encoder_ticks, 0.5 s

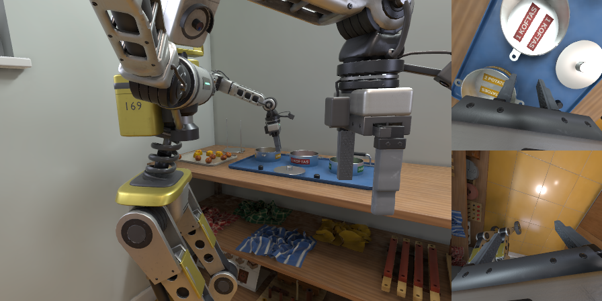R joints -16 117 8 107 112 -74 19, 376 -413 212, 0 0 -100, 0 -100 0, 110. L joints 19 99 -42 106 -91 56 3, 356 491 81, 19 1 -98, -16 -99 -4, 43. Torso joints 413. Base. Camera 239 -756 332, -10 97 -20, 99 10 -4
1867,3374,2137,3262,3327,1204,2266,110,2265,3171,1572,3251,1011,2680,2079,43,413,0,0,2048

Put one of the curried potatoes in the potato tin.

1867,3374,2137,3262,3327,1204,2266,110,2306,3388,1292,3289,1235,2476,1765,43,413,0,0,2048
